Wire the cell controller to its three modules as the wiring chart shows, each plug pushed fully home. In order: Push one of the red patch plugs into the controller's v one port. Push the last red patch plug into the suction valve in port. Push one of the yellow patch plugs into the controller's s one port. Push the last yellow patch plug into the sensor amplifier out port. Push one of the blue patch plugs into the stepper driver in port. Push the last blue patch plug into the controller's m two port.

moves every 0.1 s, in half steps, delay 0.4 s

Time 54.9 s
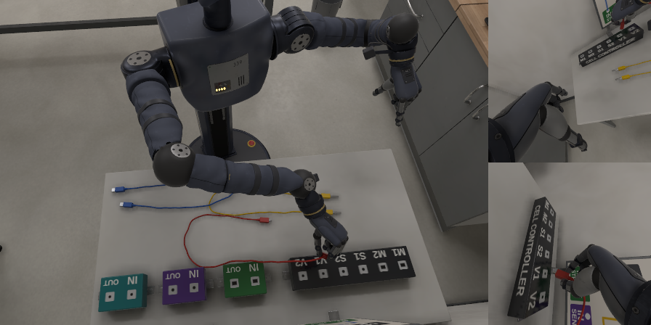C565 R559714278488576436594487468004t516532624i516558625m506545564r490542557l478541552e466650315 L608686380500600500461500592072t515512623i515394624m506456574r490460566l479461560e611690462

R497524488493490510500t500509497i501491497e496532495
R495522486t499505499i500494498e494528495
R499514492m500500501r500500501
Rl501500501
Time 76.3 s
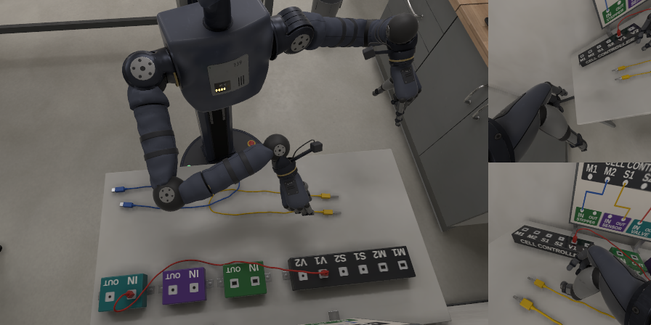C565 R558726318556583497500496400014t515527624i516568626m506543574r490540566l479539560e455700318 L608686380500600500461500592072t515512623i515394624m506456574r490460566l479461560e611690462

R501524498
R500510500
hold
hold
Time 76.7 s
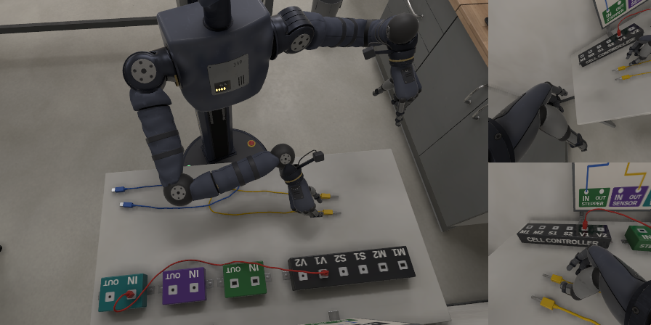C565 R563737319564576498496500400014t515527624i516568626m506543574r490540566l479539560e456709324 L608686380500600500461500592072t515512623i515394624m506456574r490460566l479461560e611690462

hold
R505506496
R512512497
R521522499
R524530498502502501500
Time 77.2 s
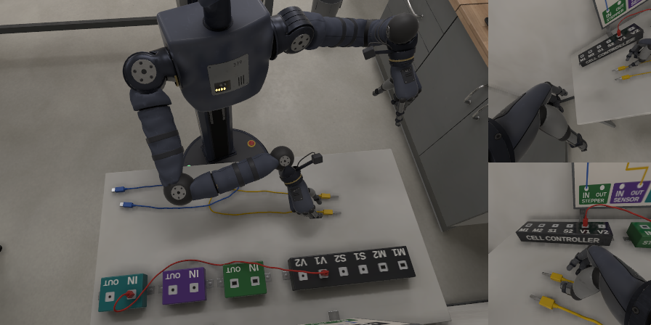C565 R563738319565576497496500400014t515527624i516568626m506543574r490540566l479539560e455709324 L608686380500600500461500592072t515512623i515394624m506456574r490460566l479461560e611690462

R517524498
R508512499t500504500i499494499
R504506498t500505500i500493500
R503504500t500505500i500494500
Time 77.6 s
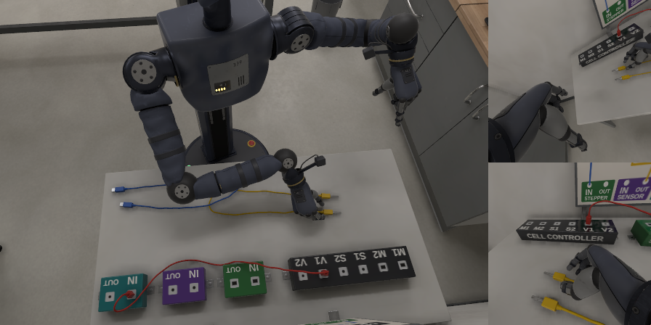C565 R567743318564577498495501400014t515527624i516568626m506543574r490540566l479539560e459711326 L608686380500600500461500592072t515512623i515394624m506456574r490460566l479461560e611690462

Rt500504500i501495500
Rt500504500i501494500
Rt500501499i500497499
Rt501506498i501493497m500500499r500500499l500500499
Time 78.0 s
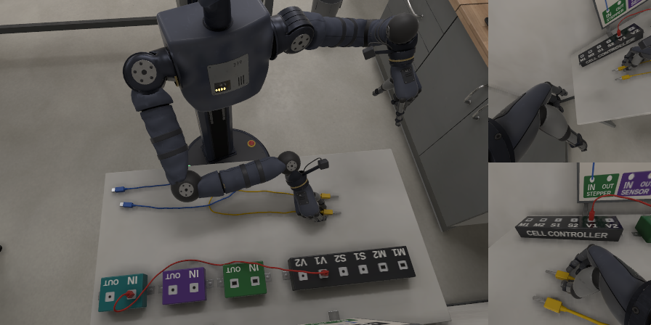C565 R568745318564577497495501400006t515531624i515562626m506544574r490540566l479539560e460711327 L608686380500600500461500592072t515512623i515394624m506456574r490460566l479461560e611690462

Rt501512496i502488495m500500497r500500497l500500497
Rt501513496
R500496500497498500500t501506499i501495499m500500497r500500497l501500497
R500484500495494504500m500500497r500500497e501484488
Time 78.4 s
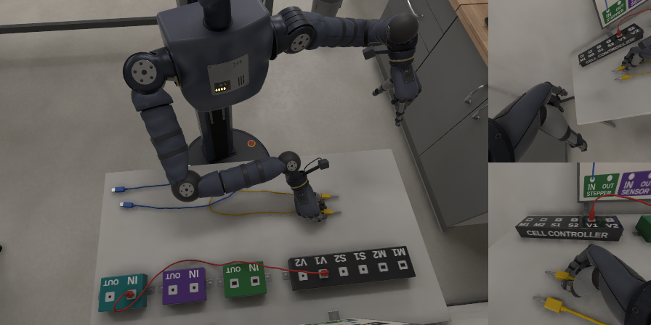C565 R568745318564577497495501400005t515532624i516559625m506544574r490540566l479539559e460711327 L608686380500600500461500592072t515512623i515394624m506456574r490460566l479461560e611690462

R500472500490490507500m500500497r500500497l500501498e503474482
R501464498484484511500m500500497l500501498
R502462497481480515500
R505462494477476517500m500500497r500501499l500501498
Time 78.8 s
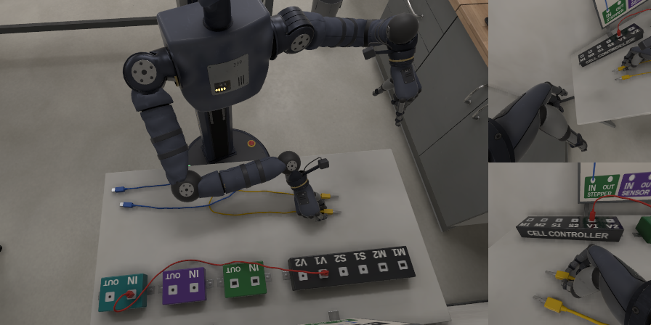C565 R569743318563577497497499400004t515532624i516559626m506544570r490540562l479539556e460710326 L608686380500600500461500592072t515512623i515394624m506456574r490460566l479461560e611690462

R507464490477476517500
R507466488477476517500
R508468486477474517500r499501499e506452479
R511470483477474517500e505450481
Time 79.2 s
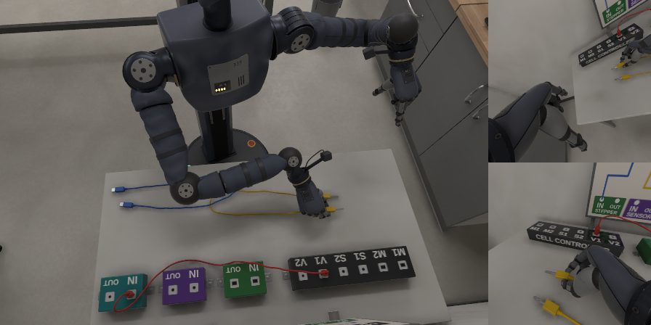C565 R569735317556583494513484402004t515532624i516559626m506544567r491540560l479541553e461703322 L608686380500600500461500592072t515512623i515394624m506456574r490460566l479461560e611690462

R512470481477476517500e507454485
R513472480477476517500e507458488
R513474480477476517500e504458488
R513474477478476516500e507458490
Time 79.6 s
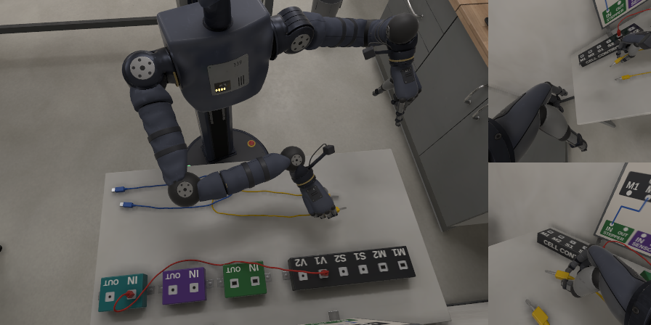C565 R571729314546588488534470411004t515532624i516559626m506544565r490541558l479541552e463693318 L608686380500600500461500592072t515512623i515394624m506456574r490460566l479461560e611690462

R513476477478476516500
R513478477477476517500
R514480475477476517500
R515482474477474517500
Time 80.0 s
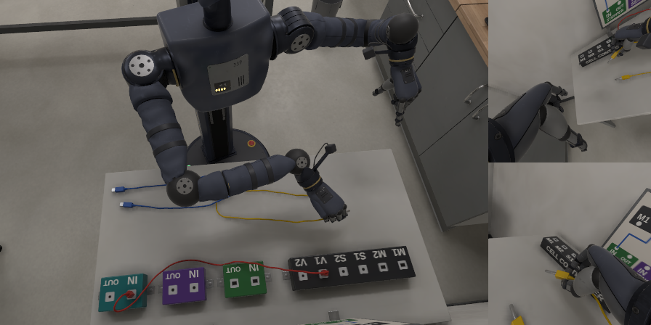C565 R573723309537591480553461425004t516532624i516559626m506544565r490541558l479541552e464683315 L608686380500600500461500592072t515512623i515394624m506456574r490460566l479461560e611690462

R515482474477474517500
R514482473478476516500
R514484473476476515500t500506498r500501499e510460500
R514486475475476516500
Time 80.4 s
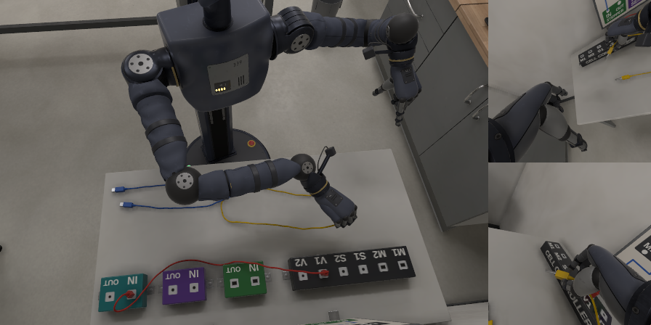C565 R576719303529591469571458444004t516532624i516559626m506544565r490541558l479541552e465675314 L608686380500600500461500592072t515512623i515394624m506456574r490460566l479461560e611690462

R515486474477476517500t500507498i500494498
R514486473477476517500t500506498
R514488473477476517500t501507498
R515490471478476516500t500506498
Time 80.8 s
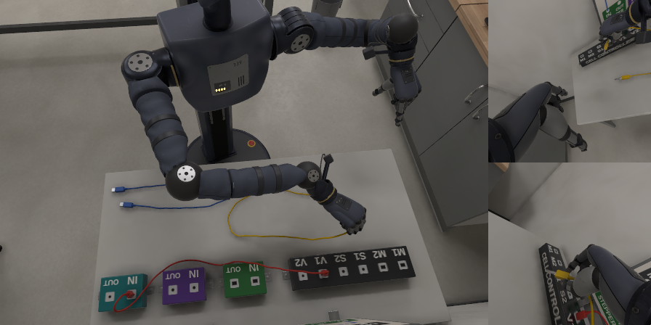C565 R579715297525587458585459466004t516532624i516559626m506544565r490542558l479541552e468667315 L608686380500600500461500592072t515512623i515394624m506456574r490460566l479461560e611690462

R515492471478476516500t500507498
R515496471477474517500t500506498e515486509
R513498470477474517500e517498508
R513502470477476517500t500507498e518506509
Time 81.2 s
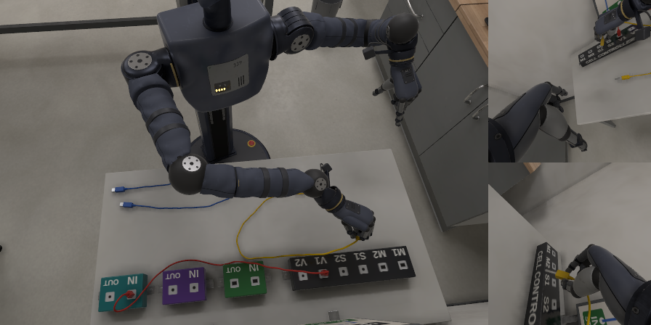C565 R583712290522582447594467489004t516532624i516559626m506544565r490542558l479541552e471660316 L608686380500600500461500592072t515512623i515394624m506456574r490460566l479461560e611690462

R513506470477476517500t500508498i501492498m500501499e518516509
R512510471477476517500t500510498i501491497m500501498r500501499l500500499e518520509
R511514473475476516500t500511497i502489496e521524509
R508516476479478514500t500509498i502491497r500501498l500501499e515526507
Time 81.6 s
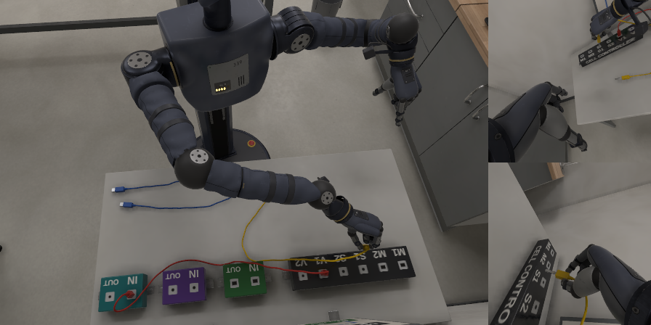C565 R586712283523575438597480512004t516532624i516559625m506544565r490542558l479541552e475659318 L608686380500600500461500592072t515512623i515394624m506456574r490460566l479461560e611690462

R506516482484482511500t500511497i502490497m500500499e511532506
R504518485490490507500t500507498i501494498e511532506
R504520485t499506498i500495498m500500501r500499501
Rl501499501
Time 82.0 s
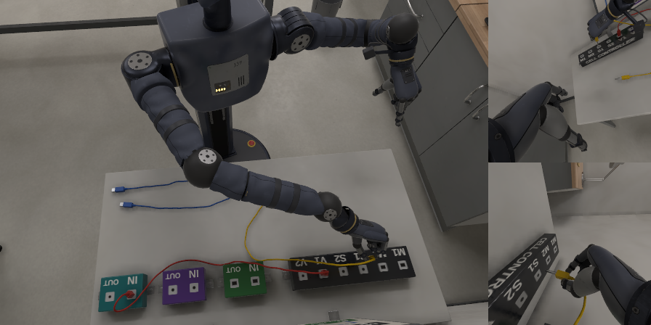C565 R589714277526567430595496531004t516532624i516559625m507545564r490543557l478541551e479664320 L608686380500600500461500592072t515512623i515394624m506456574r490460566l479461560e611690462

R501504498
Rt500505499r500500501
hold
R498502499
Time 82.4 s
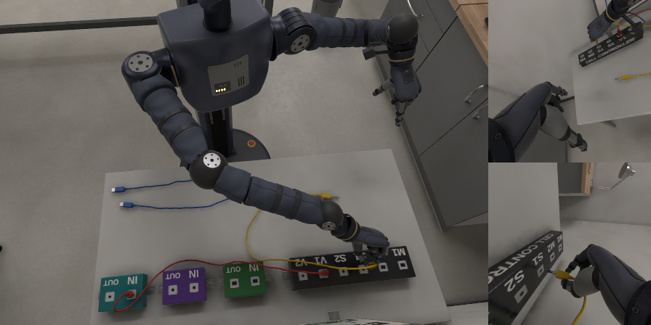C565 R590718274527564428594500535005t515533624i516560625m507545564r490542557l478542551e480669322 L608686380500600500461500592072t515512623i515394624m506456574r490460566l479461560e611690462

R498508496
R496514495497500500500e500520500
R497514498
R498512499
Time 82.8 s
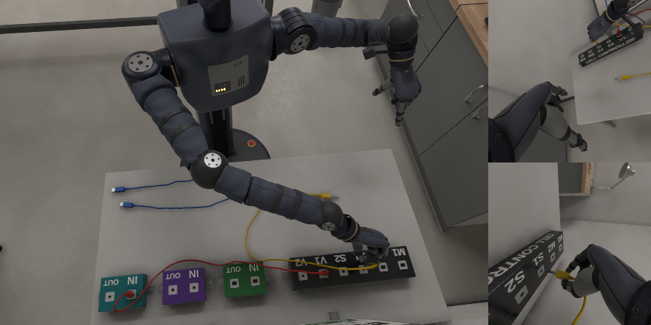C565 R590718274527564428593500536005t515532624i516559625m507545564r490542558l479541552e481669322 L608686380500600500461500592072t515512623i515394624m506456574r490460566l479461560e611690462

R500512500e500516503
R502514501e502520504
R500510500e500512503
hold
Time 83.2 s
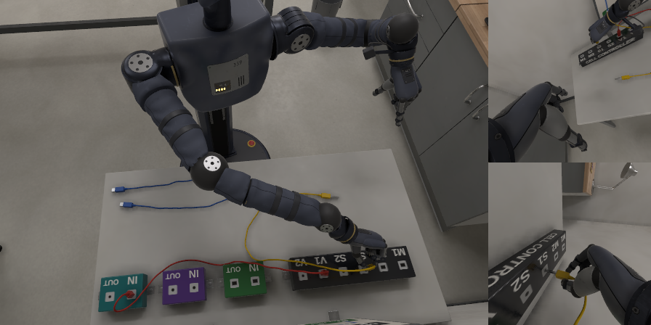C565 R589721273527563427594501535005t515532624i516559625m507545564r490542558l479541552e480672322 L608686380500600500461500592072t515512623i515394624m506456574r490460566l479461560e611690462

hold
hold
R498502499t500508498i501492498m500499501l500500501
R498506499t501514496i502486496e500512500 L500500500
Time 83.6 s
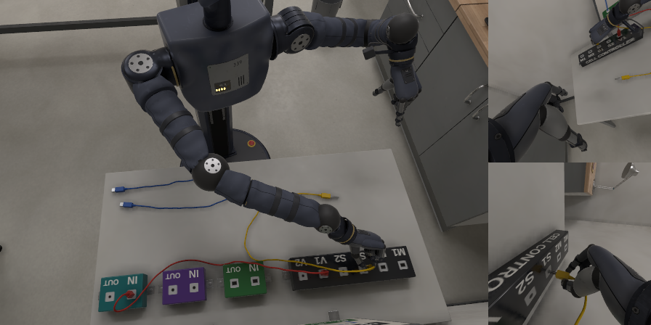C565 R589723273527563427593501536005t515532624i516559625m507545564r490542558l479541552e481675323 L608686380500600500461500592072t515512623i515394624m506456574r490460566l479461560e611690462

R500508500t502518493i503482493e500518503
R498510499t503520493i504480492m500501499r500500499l500500499e500516503
R498510499t503524490i505476489m500501498
R498512499t504527488i505472486r500501498l500501499
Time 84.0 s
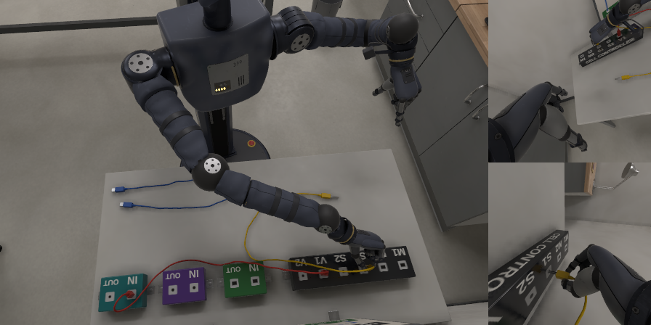C565 R589724273527563428593500536003t515533624i516559626m507544565r490542558l478541553e480676323 L608686380500600500461500592072t515512623i515394624m506456574r490460566l479461560e611690462

R497514498t505531486i506469484l500501499
R495518496t505534483i507466481
R495516496t506537480i508463478
R495520496
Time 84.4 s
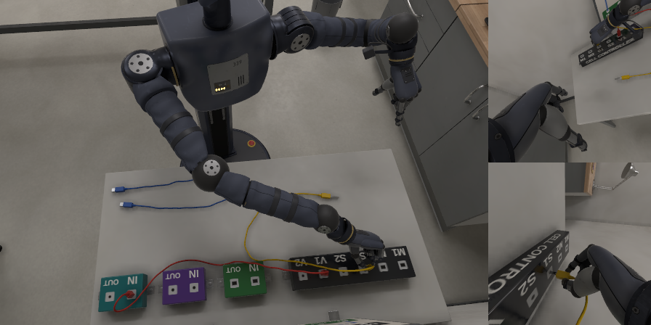C565 R589724274528563427593500536003t514534624i516559625m507545563r490543557l478541552e480678323 L608686381500600500461500592072t515512623i515394624m506456574r490460566l479461560e611690462

R494526495
R492534494t506536481
R492538491
R495538491
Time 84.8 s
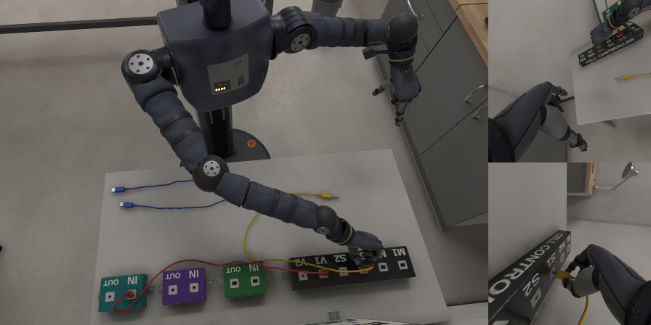C565 R589726273528563427593500536002t514535623i516559625m507545563r490543556l478542551e480679323 L608686381500600500461500592072t515512623i515394624m506456574r490460566l479461560e611690462

R493532492
R493536492
R493536492
R493534492
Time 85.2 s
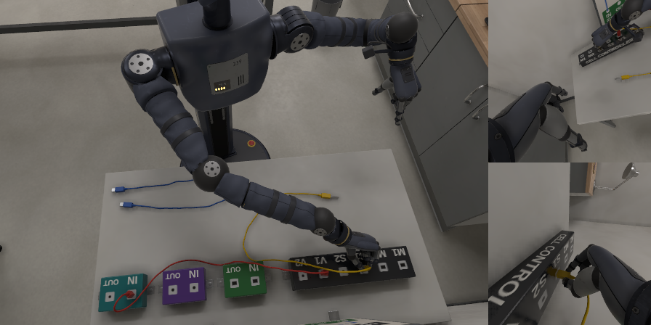C565 R589729273529562427593499536001t513536623i516560625m507545563r490543556l478542551e481681324 L607686381500600500461500592072t515512623i515394624m506456574r490460566l479461560e611690462

hold
hold
hold
R496518495
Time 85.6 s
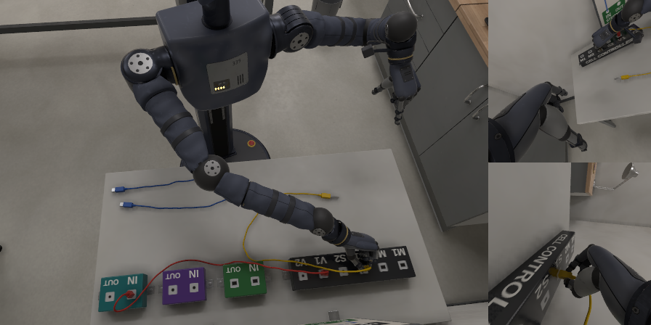C565 R589730273529562427593499536001t511537622i515560626m507545563r490543556l478542551e481682324 L607686381500600500461500592072t515512623i515394624m506456574r490460566l479461560e611690462

R498506496
R500498497
R498492499
R498492499
hold
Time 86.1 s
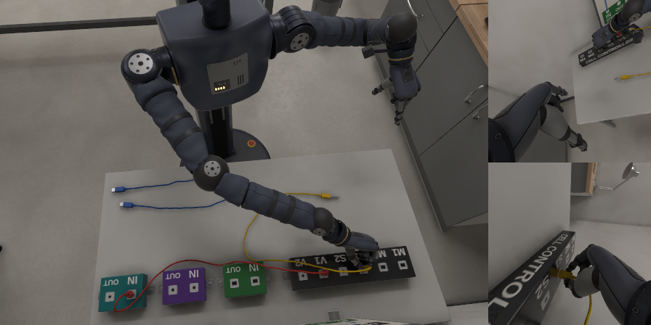C565 R589730273528563427593500536001t512536623i516560626m507545563r490543556l478542551e480682324 L608686381500600500461500592072t515512623i515394624m506456574r490460566l479461560e611690462

Rt506535481i508461477
hold
Rt504527488i506469485
R499498502t501510497i501489496
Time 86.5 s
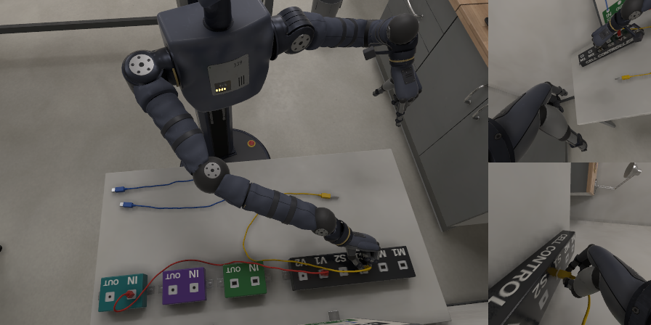C565 R589729273527564428593501535001t513536623i516560626m507545563r490543556l478542551e480681324 L608686380500600500461500592072t515512623i515394624m506456574r490460566l479461560e611690462

R499500502t500499500i500501500
Rt500498500i500502500
Rt500497500i500503500
Rt500497500i500503500
Rt501494500i500505499m500498503r500498503l501498502
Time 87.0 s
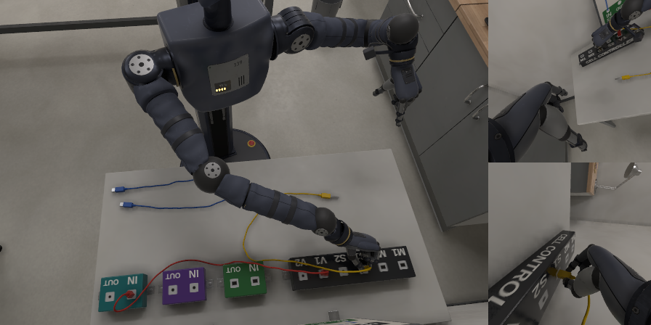C565 R589729273527563427593501535003t513535623i515561626m507545563r490543556l478542551e480681324 L608686380500600500461500592072t515512623i515394624m506456574r490460566l479461560e611690462

Rt502495501i500503500m500498505r500499503l500499503
Rt501496501m500499509r500498507l501498506
Rt501498501r500500504l500499504
R499502502m500500502r500500504l500500502
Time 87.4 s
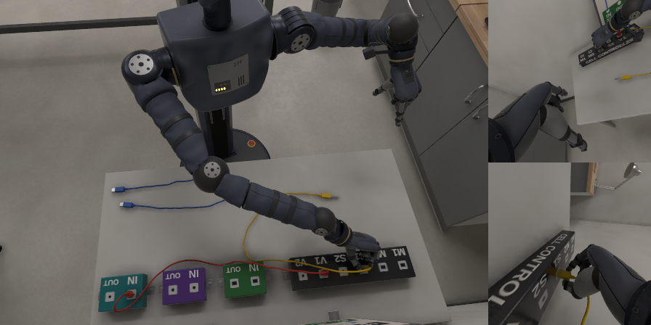C565 R589729273527563427593501535009t513530623i516566626m507544564r490543557l478541551e480681324 L608686380500600500461500592072t515512623i515394624m506456574r490460566l479461560e611690462

Rm499500502r500500502l500500502
hold
R500500500r500500502
Rm500501501r500499501l501500501
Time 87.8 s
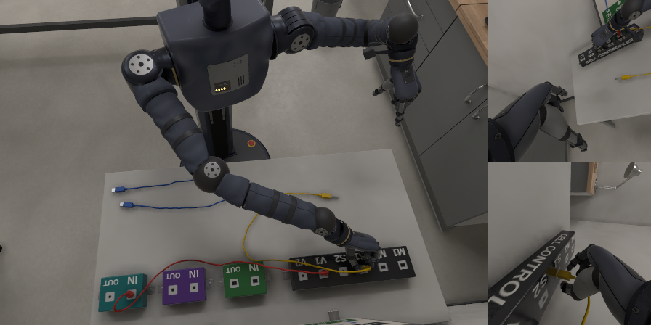C565 R589729273527563427593501535014t515526624i516568626m507543572r490541562l478540557e480681324 L608686380500600500461500592072t515512623i515394624m506456574r490460566l479461560e611690462

Rr500499501 L497502490500498500500t500492502i500508502
Rr500499501l500500501 L493504470500492500500t500488502i500511502
L488508450500486500500t500489501i500512501
L484510435500482500500t500490500i500511500
L486510433500482500500t500491499i500510499
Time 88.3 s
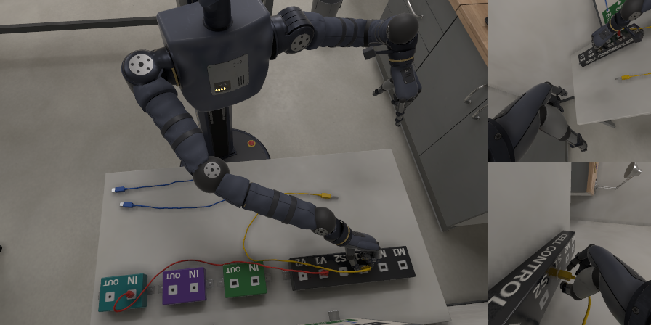C565 R589729274527563427593501535014t515526624i516568626m506543574r490541565l479539559e480681324 L608686380500600500461500592071t515512623i515395624m506456574r490460566l479461560e611689462

L488510443498484499500t500490500i500511500
L490508454497486500500t500489500i500512500
L492506468499490502500t500489500i500512500
R498492509 L496504479t500491500i500512500
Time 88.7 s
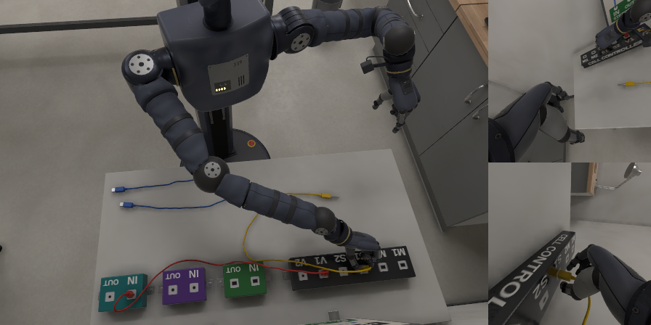C565 R589730274527563427593501535014t515526624i516568626m506544574r490540566l478539559e480681324 L605688369500600501451499587048t515497625i515411626m506456574r490460566l479461560e615662462

R491476528 L500502490497498500500t500491500i500505500
R486464542503502500500 Lt500491500i500505500
R483458548509508495500 Lt501493499i501510498m500500499r500500499l500500499
R486462545514516488500 Lt500499500i500502500m499500500l500501500
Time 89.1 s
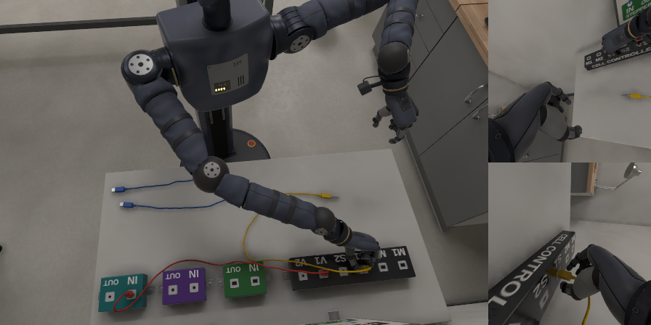C565 R589729274527563427593501535014t515526624i516568626m506544574r490540566l478539559e480681323 L603690360500600501444499583027t515484625i515426625m506456574r490460566l479461560e613640457

R489468534519522485500 Lt500493499i500506499m500500499l500500499
R492474530522524484500e486508495 L500500500t499500500i499496501m500500501l500500501
R494474528521524483500e490512497
R494474528521522483500
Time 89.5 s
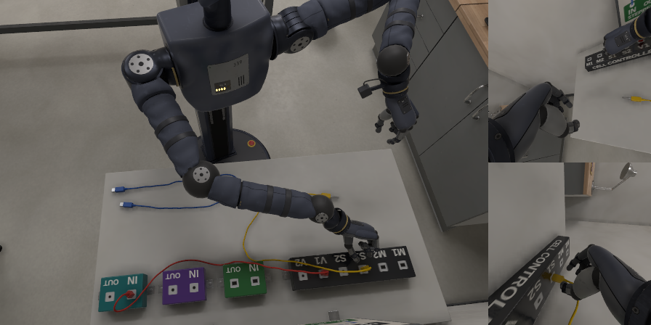C565 R586722283526566429595496532014t515526624i516568626m506544574r490540566l478539559e472679318 L604690359500600500443500582012t516474624i516436625m506456574r490460566l479461559e613640457

R491476528523524483500 Lt500501500
R488478529521524483500
R488484531521524483500
R487488533521524483500
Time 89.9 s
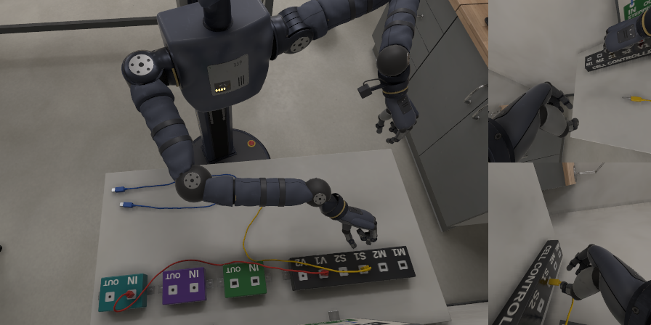C565 R584716290523573436597481513014t515526624i516568626m506544574r490540566l478539559e469683317 L604690359500600500443500582013t515473624i515433626m506456574r490460566l479461560e613641457

R486492532521524483500
R483494532521524483500
R483496532522524484500
R483498532522524484500
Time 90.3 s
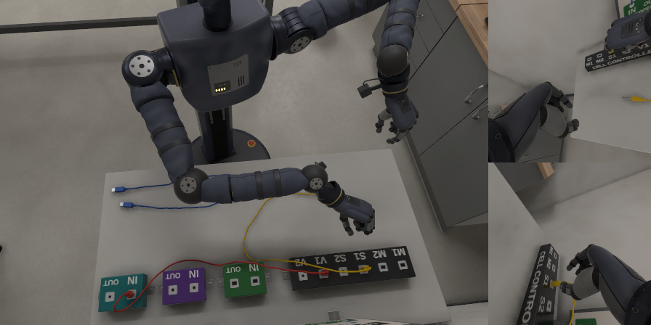C565 R581712297522580445594468491014t515526624i516568626m506544574r490540566l478539559e468689318 L604690359500600500443500582014t515474624i515433626m506456575r490460566l479461560e613640457

R482502534521522483500
R480504533521524483500
R480504530521524483500e498530516
R481506531521524483500e498530516
